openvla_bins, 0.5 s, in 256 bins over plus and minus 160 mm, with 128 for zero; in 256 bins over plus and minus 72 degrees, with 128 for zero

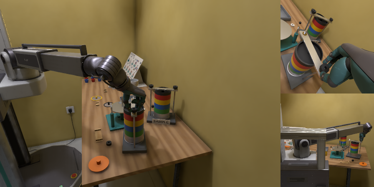R -27 66 726, -1 92 40, 81 -22 53, 20, tips 15 30 121, 24 65 123, 6 64 123, -8 28 67, -16 31 58. Base. Camera 1376, 0 -91 -40

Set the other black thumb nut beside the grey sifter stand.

128 126 127 128 127 127 14 128 128 128 128 128 128 128 128 128 128 128 126 128 128 128 128 128 128
